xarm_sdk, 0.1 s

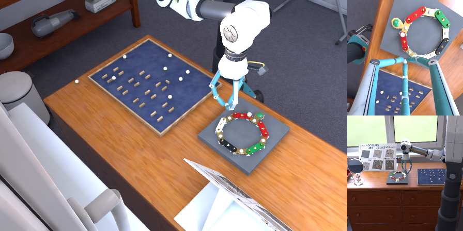R 458 -321 74, -1 0 -100, 27 -96 0, 8, tips 0 -11 199, 9 5 199, -9 5 199. Base. Camera 998 -736 837, -58 24 -78, 42 91 -3
arm.set_servo_cartesian([457.9, -321.0, 73.5, 180.0, 0.4, 15.9])
arm.set_gripper_position(41)
arm.move_thumb(0.0, -10.7, 198.5)
arm.move_index(8.8, 5.4, 198.8)
arm.move_middle(-9.4, 5.3, 199.0)
base.move(0.0, 0.0, 0.0)

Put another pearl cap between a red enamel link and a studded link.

arm.set_servo_cartesian([476.8, -303.5, 63.1, 180.0, 0.0, 15.9])
arm.set_gripper_position(0)
arm.move_thumb(0.0, -0.2, 194.8)
arm.move_index(-4.2, -3.0, 193.4)
arm.move_middle(4.7, -2.3, 193.5)
base.move(-0.1, 0.0, 0.0)
